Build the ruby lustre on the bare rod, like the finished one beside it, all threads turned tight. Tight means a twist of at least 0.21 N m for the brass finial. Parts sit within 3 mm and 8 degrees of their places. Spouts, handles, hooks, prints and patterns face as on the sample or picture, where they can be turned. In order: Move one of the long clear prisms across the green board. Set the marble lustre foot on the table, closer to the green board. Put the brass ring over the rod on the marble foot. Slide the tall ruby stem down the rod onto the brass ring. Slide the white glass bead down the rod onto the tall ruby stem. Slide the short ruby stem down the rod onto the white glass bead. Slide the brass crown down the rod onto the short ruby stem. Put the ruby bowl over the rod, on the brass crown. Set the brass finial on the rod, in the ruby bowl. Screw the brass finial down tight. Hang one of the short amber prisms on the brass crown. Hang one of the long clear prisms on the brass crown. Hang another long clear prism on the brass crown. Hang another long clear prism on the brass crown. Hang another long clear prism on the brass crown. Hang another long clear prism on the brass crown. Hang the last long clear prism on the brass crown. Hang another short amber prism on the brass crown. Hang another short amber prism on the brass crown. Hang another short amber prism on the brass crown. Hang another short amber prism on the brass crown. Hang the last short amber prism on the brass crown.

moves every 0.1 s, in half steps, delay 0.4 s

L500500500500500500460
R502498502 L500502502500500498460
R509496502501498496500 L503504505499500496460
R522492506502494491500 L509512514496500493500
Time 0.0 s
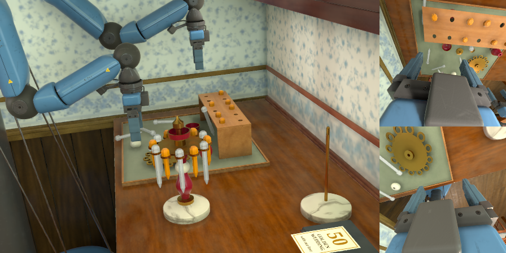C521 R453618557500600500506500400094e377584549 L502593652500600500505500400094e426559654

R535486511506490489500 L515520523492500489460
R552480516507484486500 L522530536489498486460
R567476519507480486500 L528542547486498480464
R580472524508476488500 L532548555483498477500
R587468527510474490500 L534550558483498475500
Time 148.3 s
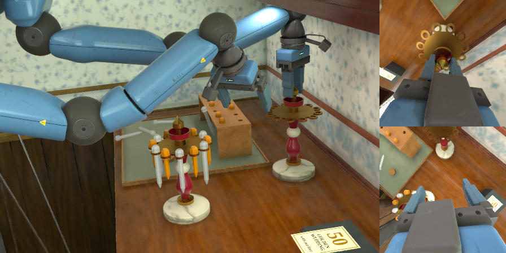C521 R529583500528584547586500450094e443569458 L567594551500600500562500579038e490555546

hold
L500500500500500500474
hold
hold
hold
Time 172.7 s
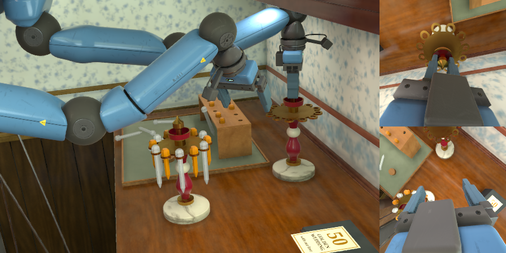C521 R529583500528584547586500450094e443569458 L567595550500600500532500595027e489556546

L498498500500608500500
L498498500500608500500
L498498500500608500500
L498498500500608500500
L498498498500606500500
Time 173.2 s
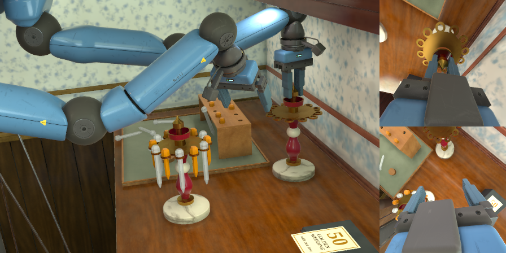C521 R529583500528584547586500450094e443569458 L567595551500600500595500531027e489556546

L496498499500606500500
L496498501500608500500
L496498501500608500500
L496498501500608500500
L496498501500608500500
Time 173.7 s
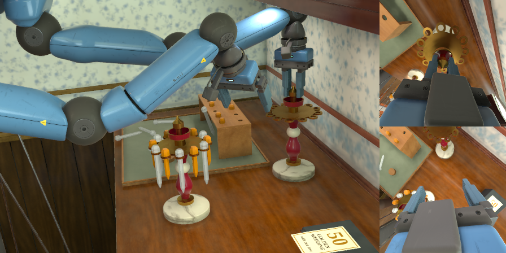C521 R529583500527584547586500450094e443569458 L567595551500600500576500435027e489556546

L496498501500606500500
L496498501500606500500
L496498501500606500500
L496498503500608500500
L496498503500608500500
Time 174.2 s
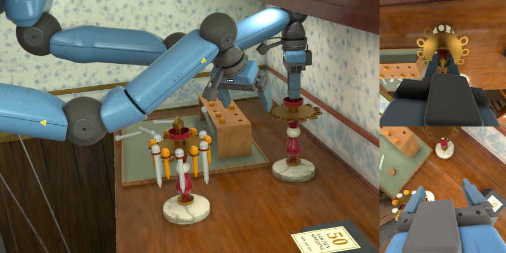C521 R529583500527584547586500450094e443569458 L567596550500600500482500402027e489556546

L496498503500606500500
L496498503500606500500
L496498503500608500500
L496498503500608500500
L496498503500606500500
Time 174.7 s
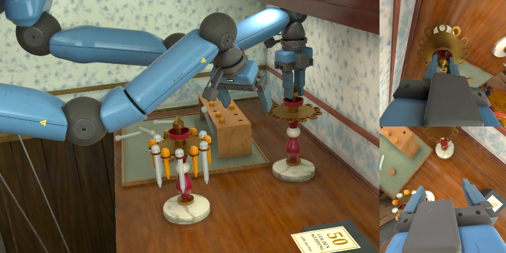C521 R529583500528584547586500450094e443569458 L567596550500600500407500464027e489556545

L498498502500606500500
L499498504500604500500
L499498504500586500500
L498498502500560500511
L498498502500532500500
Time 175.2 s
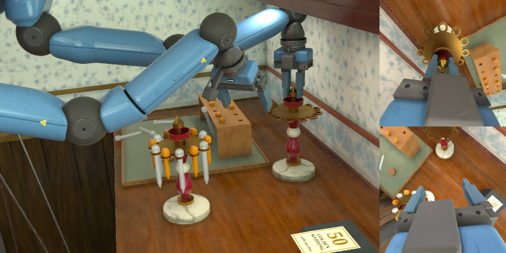C521 R529583500527584547586500450094e443569458 L567596550500600500421500561027e489557545

hold
hold
hold
hold
L500500500500496500500
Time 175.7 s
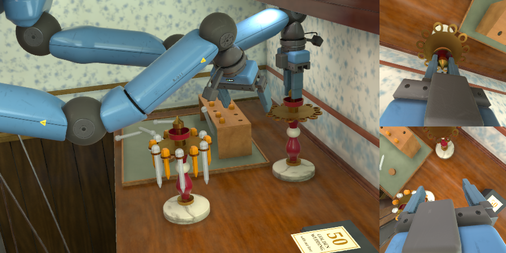C521 R529583500528584547586500450094e443569458 L567596550500600500468500595027e489557546

L500500500500478500500
L500498498500452500500
L500498498500424500500
L498498500500404500500
L498500500500396500500
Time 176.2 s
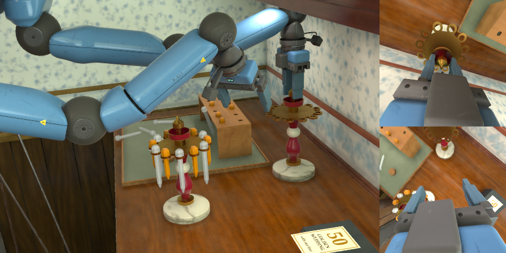C521 R529583500528584547586500450094e443569458 L567596551500600500465500594038e489557546

L500500500500394500500
L500500500500392500500
L500498500500392500500
L498498500500394500500
L498498500500394500500
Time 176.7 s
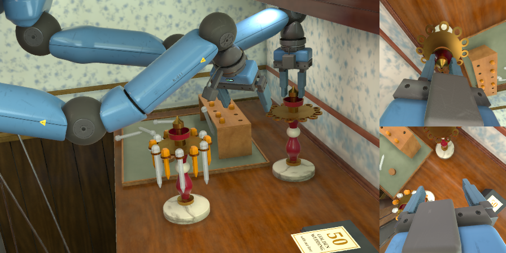C521 R529583500528584547586500450094e443569458 L567596551500600500407500538038e489557546

L500500500498392500500
L500500500498392500500
L498498500500394500500
L498498500500392500500
L500498498500392500500
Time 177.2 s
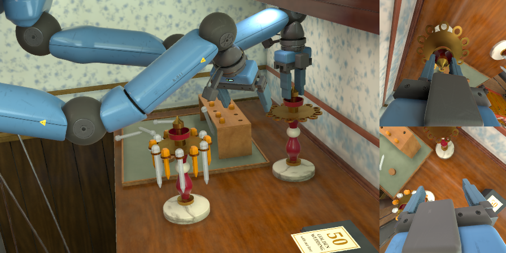C521 R529583500528584547586500450094e443569458 L567596551500600500420500440038e489557546

L500500500500392500500
L500500500500394500500
L498500500500394500500
L500498500500394500500
L500498500498392500500
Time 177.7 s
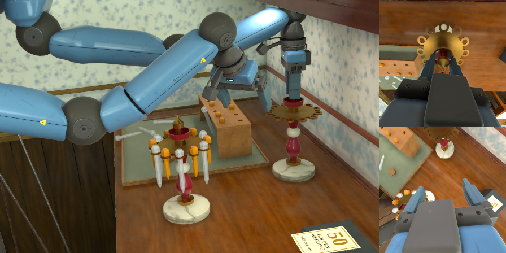C521 R529583500528584547586500450094e443569458 L567595551500600500510500401038e489557546

L500498500500392500500
L498500500500394500500
L498500498500394500500
L500498500500392500500
L500498500500392500500
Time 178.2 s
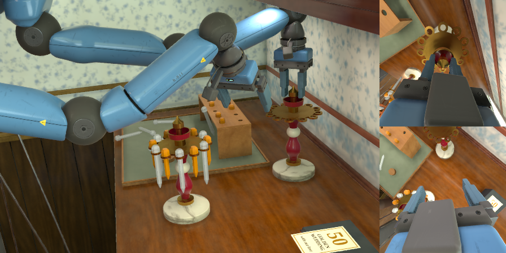C521 R529583500528584547586500450094e443569458 L567596551500600500590500457038e489556546

L498498500500394500500
L498500500500394500500
L500500500500396500500
L500500500500414500500
L500498500500440500500
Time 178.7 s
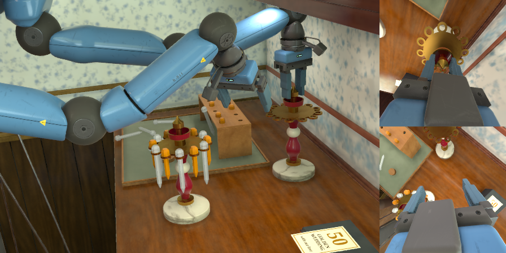C521 R529583500528584547586500450094e443569458 L567596551500600500583500555038e489556546

L500498500500468500500
hold
hold
L498500498500500500474
hold
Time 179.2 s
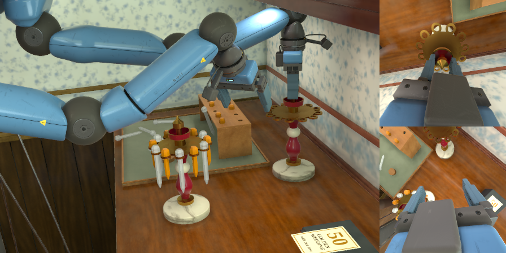C521 R529583500528584547586500450094e443569458 L567596551500600500521500598038e489556546

hold
L500498500
hold
hold
hold
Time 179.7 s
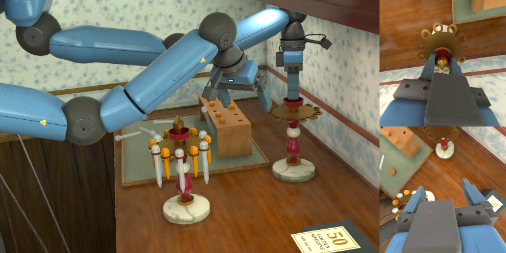C521 R529583500528584547586500450094e443569458 L567596551500600500519500598038e489556546

hold
L500498500500522500500
L500500500500546500500
L500500500500570498500
L500500500500588498500
L500502500500596500500
L500502500500598500500
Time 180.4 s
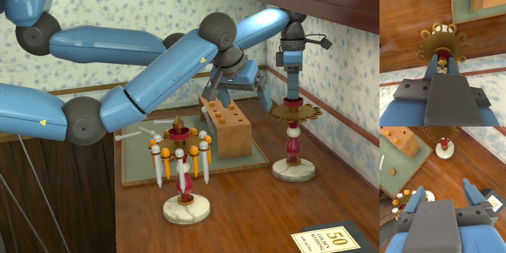C521 R529583500528584547586500450094e443569458 L567596550500600500526500597027e489556546

L498502500500598500500
L498502500500598500500
L498502498500598500500
L498502498500598500500
L498504498500598500500
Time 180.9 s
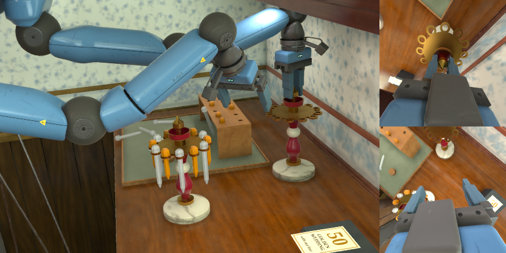C521 R529583500528584547586500450094e443569458 L567596551500600500588500548027e489556546

L498504498500600500500
L496504499500600500500
L496504499500598500500
L496504499500598500500
L496504501500600500500
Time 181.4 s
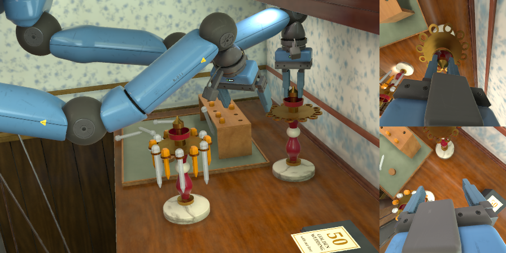C521 R529583500528584547586500450094e443569458 L567596551500600500590500457027e489556546

L496504501500602500500
L496504501500602502500
L496504503500600502500
L498504502500598500500
L500504500500580500500
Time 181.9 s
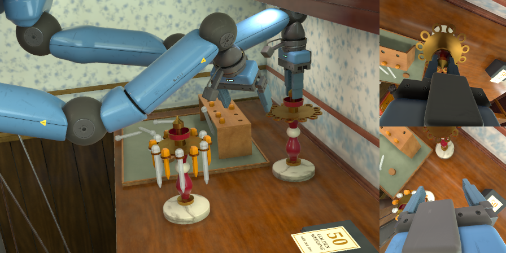C521 R529583500528584547586500450094e443569458 L567596550501600500519500402027e489557545

L500504500500558500500
L500504500500536500500
L500502500500520500500
L500502500500512500500
L500502500500510500500
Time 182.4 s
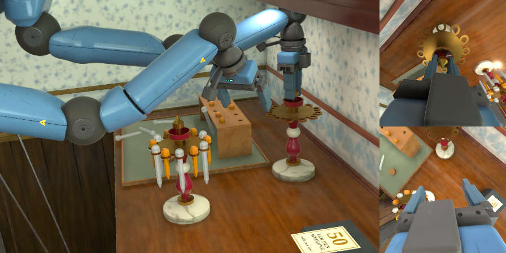C521 R529583500528584547586500450094e443569458 L567596551500600500437500423027e489557546

hold
hold
L500502500500502500511
hold
hold
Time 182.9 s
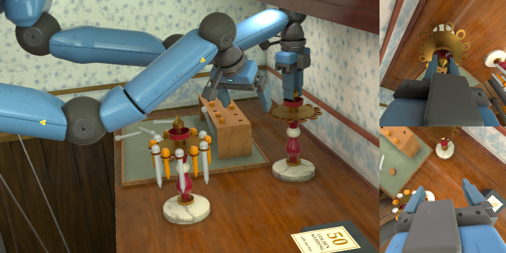C521 R529583500528584547586500450094e443569458 L567596551500600500423500436027e489557546

hold
hold
hold
hold
hold
hold
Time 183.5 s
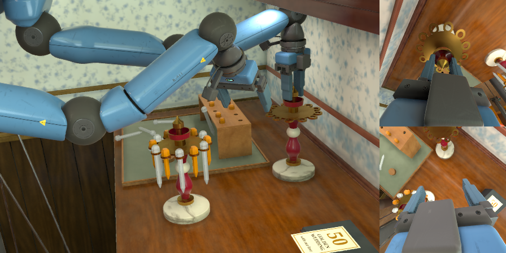C521 R529583500528584547586500450094e443569458 L567597551500600500422500437038e489557546

L500498500498500498500
L500498498495502497500
L500496498488504492500
L500496498483504489500
L502494500476504484500
L502490498472506481500
L502488498470508482500
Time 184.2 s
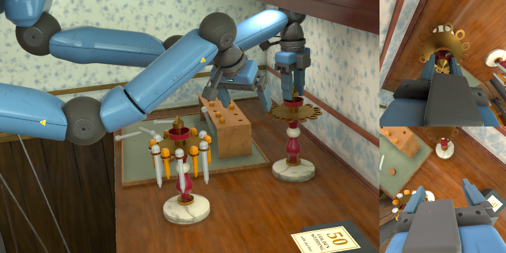C521 R529583500528584547586500450094e443569458 L567596550502600498421500438038e489558546

L502490498469508480500
L500490500469508480500
L498490500469508480500
L496488503469508480500
L495488505469508480500
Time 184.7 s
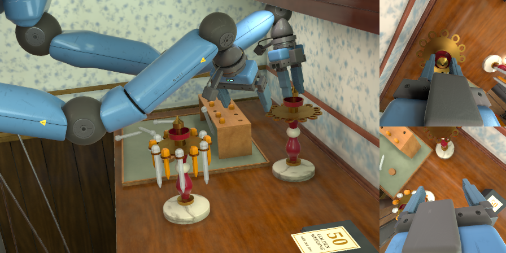C521 R529583500528584547586500450094e443569458 L567594550515596475418498443038e485568553

L494484509472506481500
L491480514474506485500
L484478522481504488500
L476480531488502492497
L465486540491498494497
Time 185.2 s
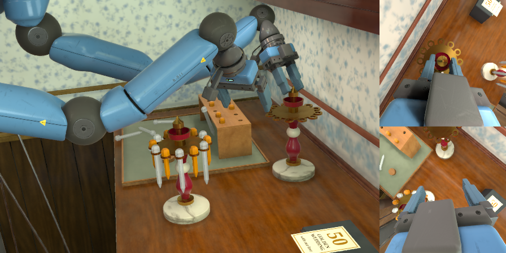C521 R529583500528584547586500450094e443569458 L567591550530580447413499450038e479577562

L454498544493492495497
L440516547495488497500
L431530551495486497500
L427540552493486495500
L424544550493484495500
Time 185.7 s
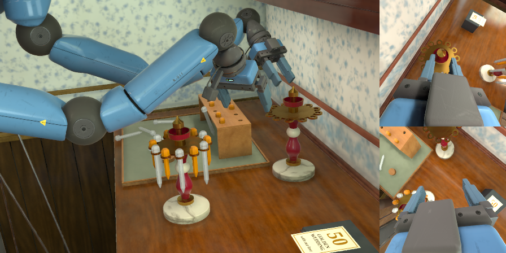C521 R529583500528584547586500450094e443569458 L561586558537566435412501452038e473583569

L422544550493484495500
L422544550493484493500
L423546552493484495500
L423546552493484495500
L426544550493484495500
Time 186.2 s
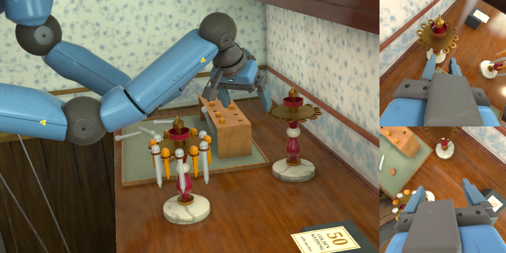C521 R529583500527584547586500450094e443569458 L543595572548561437420501440035e456601573

L430542547495484495500
L439536541495486495500
L451528532495490497500
L468520523498494498500
L480512512498496498500
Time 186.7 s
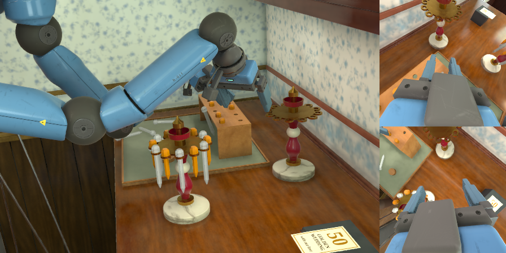C521 R529583500528584547586500450094e443569458 L521608586561554442431501428035e434614572

L491506506
hold
hold
hold
hold
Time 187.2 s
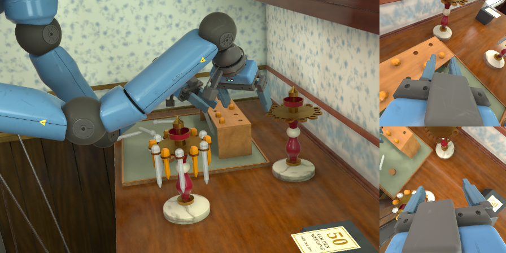C521 R529583500528584547586500450094e443569458 L509615594568549446438500422035e424619569

L505502495
L510506490
L519514484
L528522478
L532524475
L528520476
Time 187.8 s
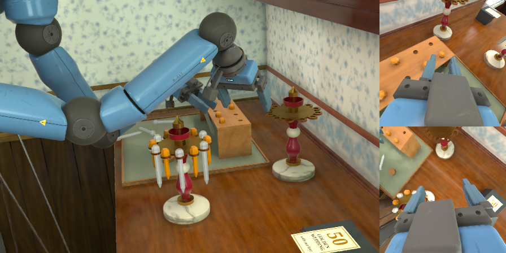C521 R529583500528584547586500450094e443569458 L510615594568549446438500421035e424619569

L521514482
L516510487
L511506494
L505504497
hold
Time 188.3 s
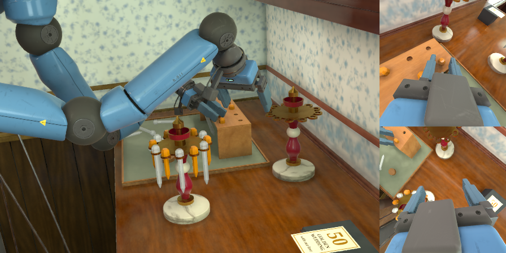C521 R529583500528584547586500450094e443569458 L517621588568550446438500422035e425620566

hold
L500498500502500502472
hold
L500498500500500500500
hold
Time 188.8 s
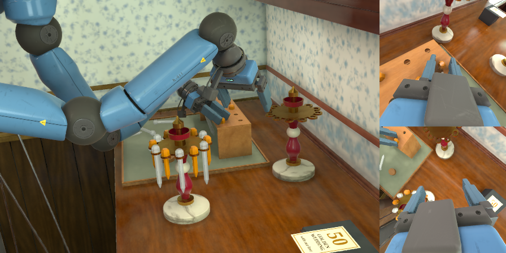C521 R529583500528584547586500450094e443569458 L519623586568549446438500421035e426620565

hold
hold
hold
hold
L498494498
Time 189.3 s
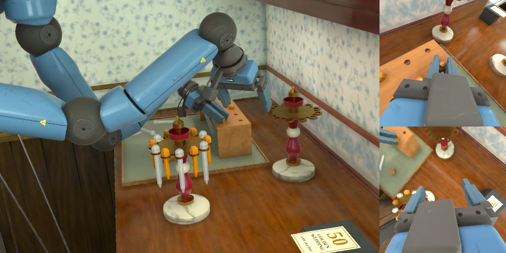C521 R529583500528584547586500450094e443569458 L520622586568550447438500421020e426620565

L498484498
L500470500
L500458500
L500444500
L500434500
L505430497
L513432495
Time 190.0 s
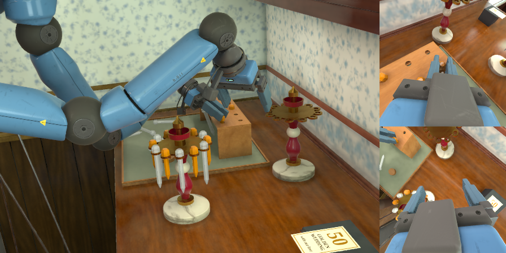C521 R529583500528584547586500450094e443569458 L519619586568550447438500421020e427619566

L529438492498502498500
L544446487498504498500
L563454479500506498500
L576460472500506498500
L583466469498506500500
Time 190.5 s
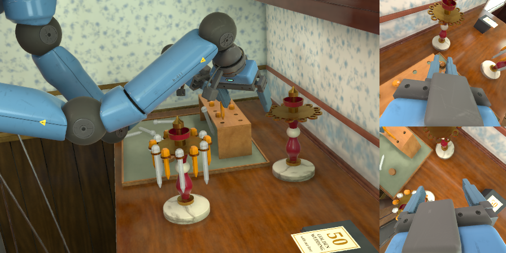C521 R529583500528584547586500450094e443569458 L521602586568550447438500421020e433616571

L585470466500506500500
L584472462500506498500
L583474459500508498500
L583476457502506500500
L583480455502506500500
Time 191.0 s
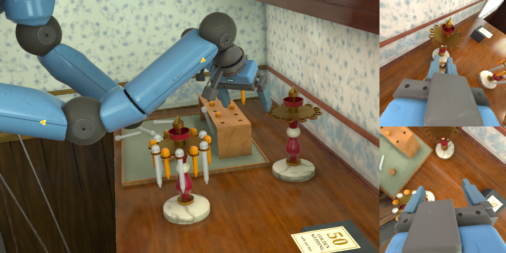C521 R529583500528584547586500450094e443569458 L539589580565549442434499425020e448606575

L581484449502506500500
L579486447502506500500
L573490448502506500500
L566496452502506500500
L553504459502506500500
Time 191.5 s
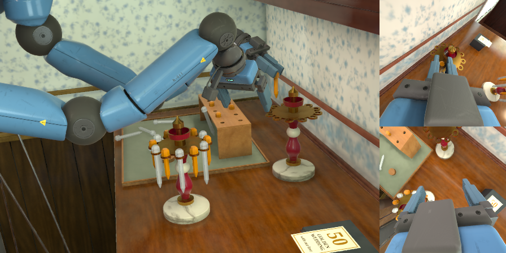C521 R529583500528584547586500450094e443569458 L563583568561549437428500430020e464592573

L539512470502504500500
L523518481
L509520492
L502514498
L500508500
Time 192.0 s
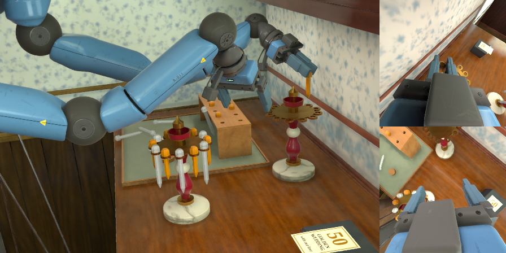C521 R529583500528584547586500450094e443569458 L582581554556550434424500435020e477577567

L500504500
hold
hold
hold
hold
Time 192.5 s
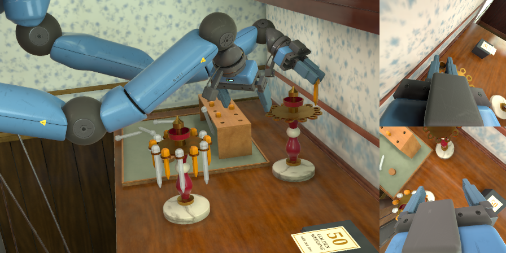C521 R529583500528584547586500450094e443569458 L585585551556550434423501436020e479576566

L498500500
L500504500502500500500
L500510498
L500516498
L500528498
L500540500
L498550500
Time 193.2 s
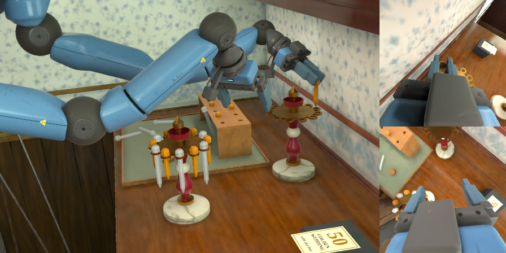C521 R529583500528584547586500450094e443569458 L585586551556551434423501436020e479576565

L498550500
L500542500
L500532500
L498518500
L498506500500500500510
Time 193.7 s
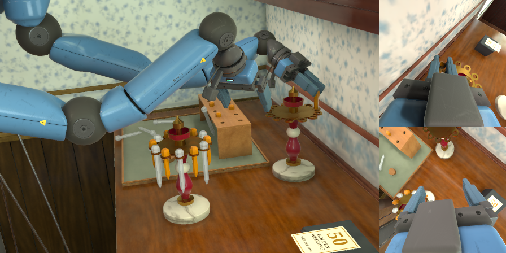C521 R529583500528584547586500450094e443569458 L585595551556551435423502436020e477579565

L500500500500500500505
hold
hold
hold
hold
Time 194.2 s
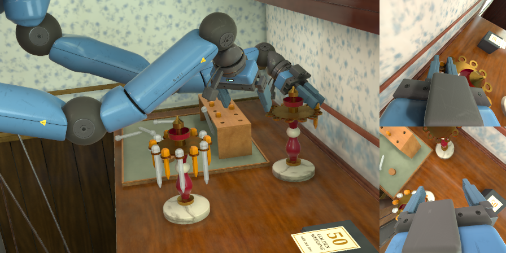C521 R529583500528584547586500450094e443569458 L585603551556551434423501436020e476580565

hold
hold
L495496505
L492494510
L486490519500498500500
L478484533500494502500
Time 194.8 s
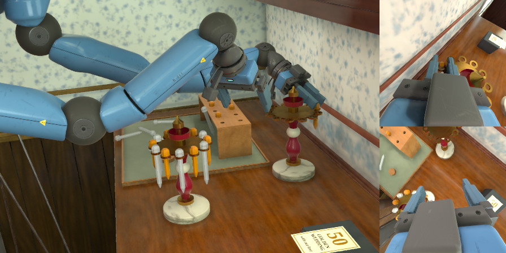C521 R529583500528584547586500450094e443569458 L585603551556551434423501436025e477580565

L472484551501488504500
L468486564502484508512
L462494573500476512500
L457498578501470514500
L450504577503468514500
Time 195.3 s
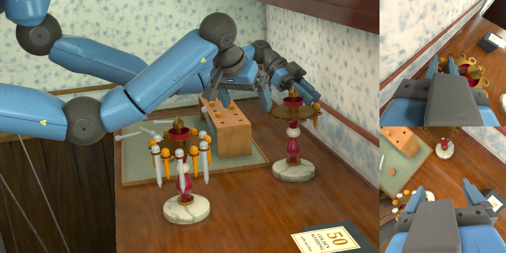C521 R529583500528584547586500450094e443569458 L582601555557551436425501434025e474583566

L444506577503468514500
L435510574501468516500
L429510574501466516500
L425510570503466516500
L420510569503466516500
